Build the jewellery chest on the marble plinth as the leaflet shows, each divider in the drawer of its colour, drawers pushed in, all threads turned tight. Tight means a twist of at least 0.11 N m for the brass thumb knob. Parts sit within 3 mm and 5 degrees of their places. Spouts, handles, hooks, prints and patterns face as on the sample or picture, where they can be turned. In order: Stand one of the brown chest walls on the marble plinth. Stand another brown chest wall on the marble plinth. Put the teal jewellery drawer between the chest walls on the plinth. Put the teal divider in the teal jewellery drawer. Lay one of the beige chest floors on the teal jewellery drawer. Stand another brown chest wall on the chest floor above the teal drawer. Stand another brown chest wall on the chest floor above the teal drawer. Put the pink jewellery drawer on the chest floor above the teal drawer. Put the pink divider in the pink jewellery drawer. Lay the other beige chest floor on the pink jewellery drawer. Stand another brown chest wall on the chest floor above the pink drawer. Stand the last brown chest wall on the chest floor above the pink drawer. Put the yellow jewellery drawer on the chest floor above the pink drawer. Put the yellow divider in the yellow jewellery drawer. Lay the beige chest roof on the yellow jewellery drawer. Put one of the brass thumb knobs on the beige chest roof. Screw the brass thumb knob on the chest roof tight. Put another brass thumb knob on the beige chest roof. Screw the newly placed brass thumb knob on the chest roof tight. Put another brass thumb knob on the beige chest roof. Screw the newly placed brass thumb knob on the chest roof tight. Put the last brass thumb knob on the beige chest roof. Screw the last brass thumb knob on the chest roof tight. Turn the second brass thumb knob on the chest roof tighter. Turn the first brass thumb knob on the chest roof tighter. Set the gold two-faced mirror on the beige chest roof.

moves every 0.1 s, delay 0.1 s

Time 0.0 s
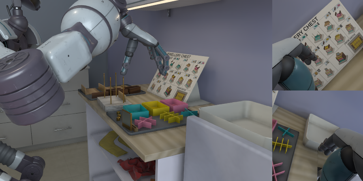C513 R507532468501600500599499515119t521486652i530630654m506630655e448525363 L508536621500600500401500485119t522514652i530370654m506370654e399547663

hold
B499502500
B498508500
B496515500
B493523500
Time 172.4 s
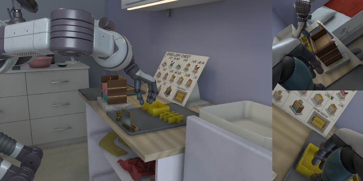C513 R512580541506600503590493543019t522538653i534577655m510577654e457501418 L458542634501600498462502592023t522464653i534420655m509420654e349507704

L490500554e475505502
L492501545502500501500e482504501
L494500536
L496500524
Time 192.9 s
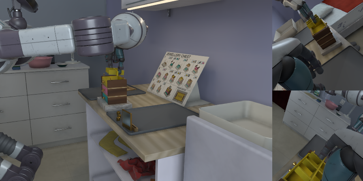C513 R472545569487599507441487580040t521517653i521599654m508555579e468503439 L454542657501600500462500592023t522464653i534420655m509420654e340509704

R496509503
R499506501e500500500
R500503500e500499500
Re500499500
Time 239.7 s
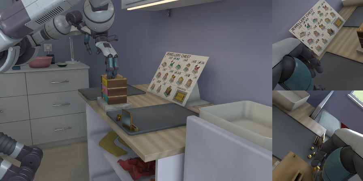C513 R467551553499600496543496410006t521545652i534571654m508571653e459453477 L432530650506600500400506508028t522466653i534417655m509418654e307518700

Rt502510497i499495498m500496498
R500499500500498500500t500501500i500499500m500499500
R500499500500496500500t500499500i500501500m500501500
R500498500500494501500
R500497500500490501500t500500499i500501500m500501500
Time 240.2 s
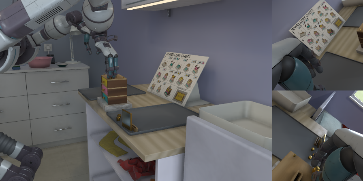C513 R468550553499600495547496412010t520543653i534573654m508573654e459453477 L432530650506600500401506508028t522466653i534417655m509418654e307518700

R499498500500483501500t500500499i500501500m500501500
R498498500500472500500t500497500i500504500m500504500e496495483
R498500499500457500500i500503500m500504499
R498500498500447500500e502515448
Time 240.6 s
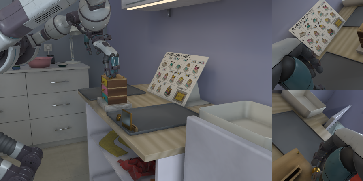C513 R467549553501600495571496430014t520541652i534575654m508575654e458452473 L432530650506600499401506508028t522466653i534417655m509418654e307518700

R498501497500442500500t501498500i500501500m500502500e508538431
R499501496501442500500t501498501i500502501e503544422
R500501496501442501500t501498501m501501501e492538419
R500500497501444501500t500498501m501501501e483530422
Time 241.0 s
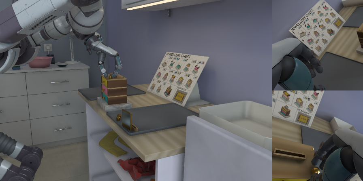C513 R467549552505600495600496502019t521539653i534578655m508578654e460462449 L433530650506600499401506508028t522466653i534417655m509418654e307518700

R499499498501448500500t500499500
R499500498502452500500e479525441
R501501498502457501500
R503501498502461501500i499501500
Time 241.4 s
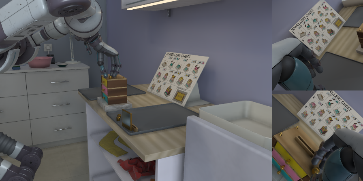C513 R467549552507600498574496568021t521537653i534578655m509579654e453473423 L432530650506600499401506508028t522466653i534417655m509418654e307518700

R502501498501464502500
R502500499501466502500e493512483
R501500499501467501500
R502500500501467501500e505530493
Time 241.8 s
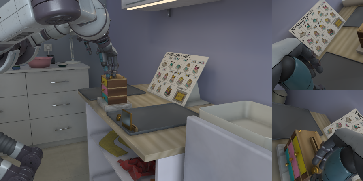C513 R467549551507600502526496596021t521537653i533579655m509579654e448480411 L432529650506600500401506508028t522466653i534417655m509418654e307518700

R502501499501466502500
R503501499500465502500
R502501500500463501500
R501501501500460501500
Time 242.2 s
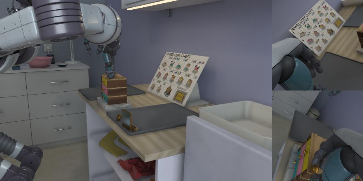C513 R468549551506600504484496599021t521537653i533579655m509579654e451491411 L433530649506600500400506508028t522466653i534417655m509418654e307518700

R501501502500457502500e523525530
R501501502499452502500
R501500502499446501500e529516551
R501500503499442501500e529511559
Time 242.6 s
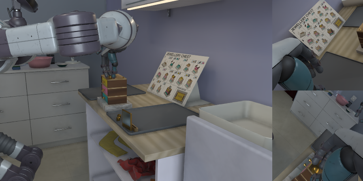C513 R469549551502600507429497570021t521537653i533579655m509579654e460501422 L432529650506600500400506508028t522466653i534417655m509418654e307518700

R501500503499441501500e526505562
R500500504498442501500e522495564
R500499503498442500500e517488561
R499499504498442500500e511471558
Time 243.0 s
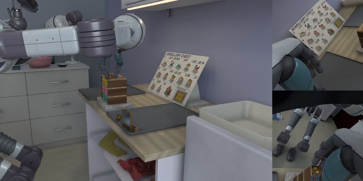C513 R469550552497600506401498486021t521537653i533579655m509579654e471503450 L432530650506600500400506508028t522466653i534417655m509418654e307518700

R499499503498441500500e503448555 Le500502500
R498499503498441499500e494428552
R497500502498443499500e487426546
R498501501498452499500e489451533
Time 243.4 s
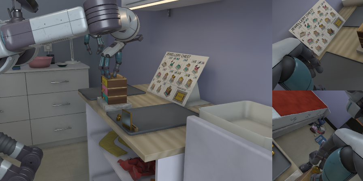C513 R469550553495600502435498424021t521537653i533579655m509579654e471486466 L433530650506600500400506508028t522466653i534417655m509418654e307519700

R499501500498463499500e494477519
R500503500499475500500
R500502500499484500500
R500501500500492500500
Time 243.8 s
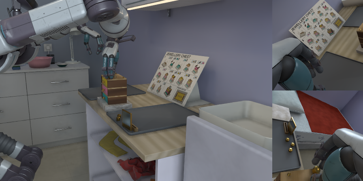C513 R468551553495600498477497403021t521537653i533579655m509579654e469474475 L432530650506600500400506508028t522466653i534417655m509418654e307518700

R499500500500497499500
hold
hold
Rt500501500i500497500m500498500
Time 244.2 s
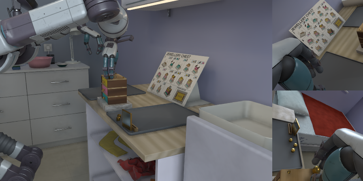C513 R468551553497600498482497402021t521537653i533579655m509579654e469474475 L432530650506600500400506508028t522466653i534417655m509418654e307518700

R500501500500501500500t500504500i500494500m500495500
R500501500500502500500i500494500m500495500
R500501500500502500500t500504500i500494499m500495500
R500500500500503500500t500504500i500498499m500500499
R500500500500505500500t500504500m500501499
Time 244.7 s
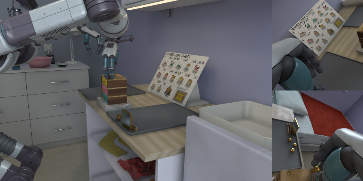C513 R468551553496600498480497402013t521541653i533574655m509574655e469474475 L432530650506600500401506508028t522466653i534417655m509418654e307518700

R501500501500507500500t500499500m500499500e500500500
R501500500500514501500t501507498i499495499m499494499e499498499
R501500500500523500500t502515495i499490497m499490497
R501500499500538500500t503521492i498488496m499488495e500503486
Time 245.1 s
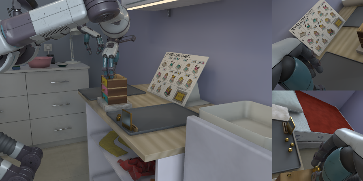C513 R468551553496600498469497405010t521543653i534573655m509574655e469474474 L432530650506600500400506508028t522466653i534417655m509418654e307519700

R501500499500551500500e499502477
R501500498501558500500t502520493i497488496e497502465
R501500497501560500500e494501455
R500500497501561501500e491500450
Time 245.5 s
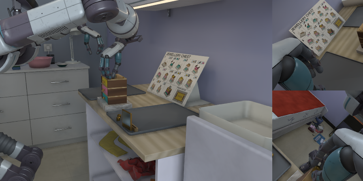C513 R469551553497600501418498443006t521546652i534572654m509571654e468475466 L433530650506600499401506508028t522466653i534417655m509418654e307519700

R500500498501561501500t503520493i498489496e486497443
R499500498501560500500e481494440
R499500498502560500500e475489439
R498500498502560500500e469482442
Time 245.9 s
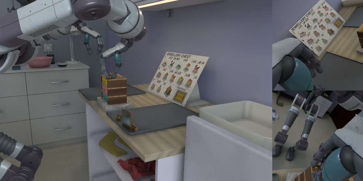C513 R469551552499600503403498525005t521545652i534571654m508571654e463473445 L432529650506600499401506508028t522466653i534417655m509418654e307518700

R498499498502559499500e465474451
R498499499502553499500e465468464
R498499500502546499500
R499499500502538500500
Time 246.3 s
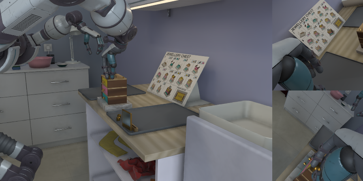C513 R468551551503600504458498591005t521545652i534571654m508571654e447458425 L432529650506600499401506508028t522466653i534417655m509418654e307519700

R499499500501529500500e478468498
R499500500500523499500e485481498
R499500500500521499500e492495495
R499499500500520499500e495501492
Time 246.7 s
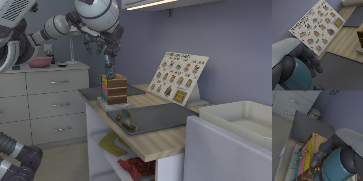C513 R468551551504600504494497600005t521545652i534571654m508571654e441450425 L432530650506600499401506508028t522466653i534417655m509418654e307519700

R500500500500520500500e497502493
R500500501500520500500t503514495i498492497m500493497e498501496
R500499501500521500500t503512496m500494497e499500498
R499500501500523499500e502504498
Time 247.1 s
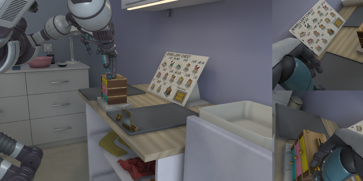C513 R467551551505600502522497597006t520545652i534571654m509572654e440451422 L432530650506600500400506508028t522466653i534417655m509418654e307519700

R499500500500524499500t503514495m500493497e507513496
R499500501500525500500t503517495i497491497m500492497e513523495
R500500501500531500500t504519493i497490496m500490496e520530500
R500500501500538499500t505520493i497489496e527535510
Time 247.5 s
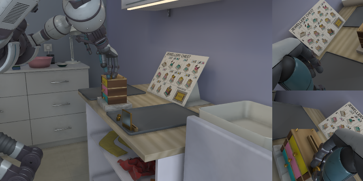C513 R467551551506600501552496585006t520545652i534570654m509572654e442455421 L432529650506600500401506508028t522466653i534417655m509418654e307519700

R500500501500543499500e528522526
R500500502500548500500
R500500502499552500500t505518494i498490496m499491496e520479564
R500500502499555499500
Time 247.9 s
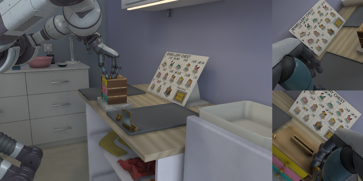C513 R467551552505600499591496542006t520545652i534570654m510572654e453464430 L432529650506600500400506508028t522466653i534417655m509418654e307518700

R501500502498558499500t505519493i497490496m499490495e514477578
R501500502498560500500
R501499502498560500500t506520493e509491567
R501500501498551500500e502490554
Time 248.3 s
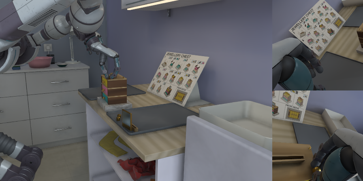C513 R467551553502600497589497455006t519545652i534570654m509572654e460456464 L432530650506600500400506508028t522466653i534417655m509418654e307519700

R501499501498540500500t508521493i498490496e498489538
R500499500499527501500
R500499500499518501500
R500499499499509500500t507514496i498493498m499490496
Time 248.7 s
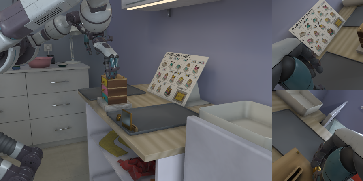C513 R467551553500600496558496419006t519545652i534569654m509574655e460454474 L432530650506600500400506508028t522466653i534417655m509418654e307519700

Rt508515495m499489496
Rt508518494i497492497m499488495
Rt508520493
Rt506516495i498493497m499490496
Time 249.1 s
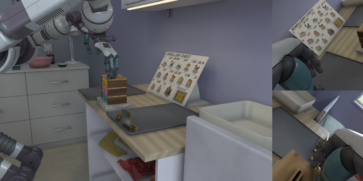C513 R468551553500600495551496414006t519545652i533569654m509573655e460454476 L432530650506600500400506508028t522466653i534417655m509418654e307519700

Rt502506498i500497499m500496498
R499499499t500499500i501500500m501500500
R499498499i500501500m500501500
Ri500501500
R500497500t500500499i499501500m500501500
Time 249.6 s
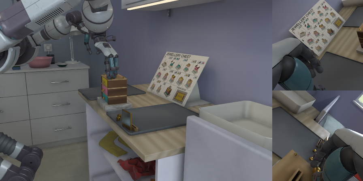C513 R468551553500600495551496414010t519543653i535571654m509575655e460454476 L432530650506600500400506508028t522466653i534417655m509418654e307519700

R500495500t500498500i499502500m500503500
R500489500t501494500i500508499m500507499
R500484499t501493500i500510499m500505499
R501483495501496500500t502496501i500507501m500502500
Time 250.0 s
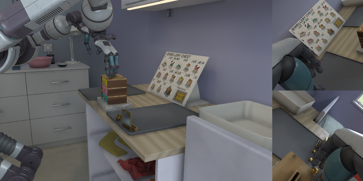C513 R468548553500600495551496414019t520539653i534576654m509580655e459453475 L432530650506600500400506508028t522466653i534417655m509418654e307519700

R504486490501491500500i500502501
R507493482501485500500e494495468
R509501474501480500500e494500458
R512517466501474500500e496510444
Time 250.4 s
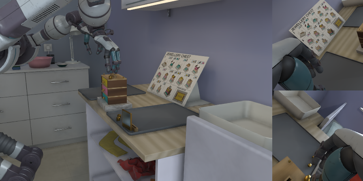C513 R470543548500600496564496423024t521536653i534580655m509580655e457451467 L432530650506600499401506508028t522466653i534417655m509418654e307519700

R514534460502469500500e497523433
R515547457502466501500e495533425
R515552457503466501500e490540422
R513554462503469500500e488544429
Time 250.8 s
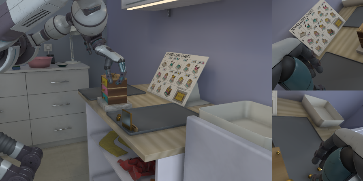C513 R476557532501600497591498458024t521536654i534580655m509580655e455458442 L432530650506600499401506508028t522466653i534417655m509418654e307519700

R510553468502474500500e488544440
R507548476502480500500e490549451
R506541483502486500500e492555457
R504531490501492500500e497551473
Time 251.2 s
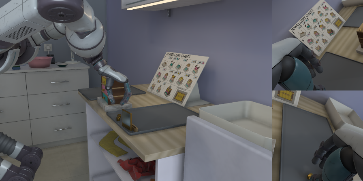C513 R480577520501600500600499491024t521536654i534580655m509580655e451476418 L432530650506600499401506508028t522466653i534417655m509418654e307519700

R502523495
R501513500
hold
hold
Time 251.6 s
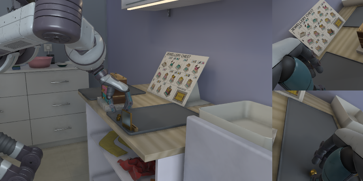C513 R481585519501600500600499495024t521536654i534580655m509580655e451490411 L432530650506600500400506508028t522466653i534417655m509418654e307518700

hold
hold
R500502500
R499505500
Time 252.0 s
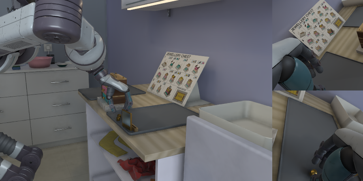C513 R481585519501600500600499495024t521536654i534580655m509580655e451491411 L432530650506600500400506508028t522466653i534417655m509418654e307518700

R499506500
R500506499501500499500
R500506499
R499507499
